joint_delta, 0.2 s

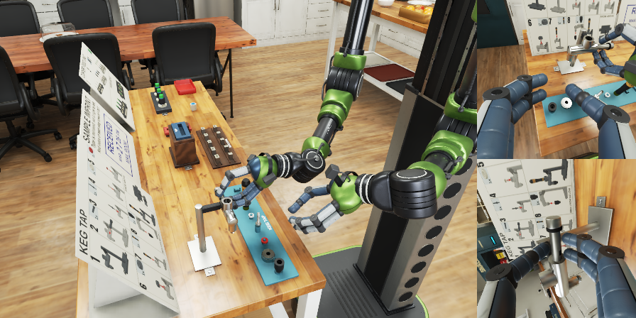R joints -46 6 71 -122 -50 -56, 595 94 152, 90 10 -42, -42 2 -91, 16, tips 0 -18 145, 12 16 147, -12 16 147. L joints 33 -17 118 67 -97 31, 472 250 199, 82 -23 -53, -27 -96 0, 23, tips 0 21 146, 12 -20 146, -12 -20 146. Torso joints 798. Base. Camera 738 746 735, -22 -79 -57, -96 28 -1

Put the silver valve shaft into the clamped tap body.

R508490551597550403512t500494500i500507500m500507500 L500500500500500500501t500500500i500500500m500500500 B500500500
